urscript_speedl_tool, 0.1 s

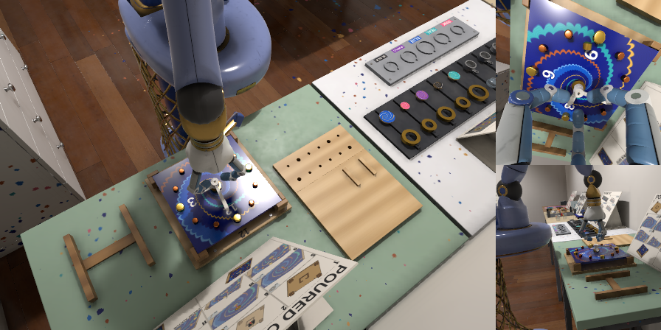R -68 622 331, 0 100 0, 41 0 -91, 28, tips 0 -22 133, 19 11 132, -19 11 133. Base. Camera 715, 1 86 50, 100 -1 0

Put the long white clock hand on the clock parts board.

speedl(in_tool([-0.001, 0.000, 0.070, 0.00, 0.00, 0.00]), a=5)
rq_move(204)
set_thumb([0.000, 0.000, 0.000])
set_index([0.000, 0.000, 0.000])
set_middle([0.000, 0.000, 0.000])
set_base([0.000, 0.000, 0.00])
